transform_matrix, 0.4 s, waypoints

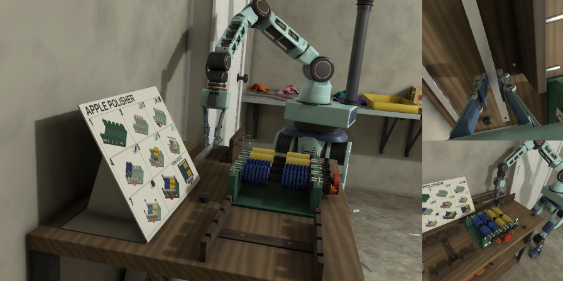R 555 -225 58, 14 3 -99, -22 98 0, 19. Base. Camera 1817 385 400, -88 -42 -23, -45 89 7
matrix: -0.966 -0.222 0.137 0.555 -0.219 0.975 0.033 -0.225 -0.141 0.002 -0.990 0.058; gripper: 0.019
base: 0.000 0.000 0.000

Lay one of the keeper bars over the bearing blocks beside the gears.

matrix: -0.965 -0.221 0.137 0.580 -0.219 0.975 0.033 -0.163 -0.141 0.002 -0.990 0.136; gripper: 0.010
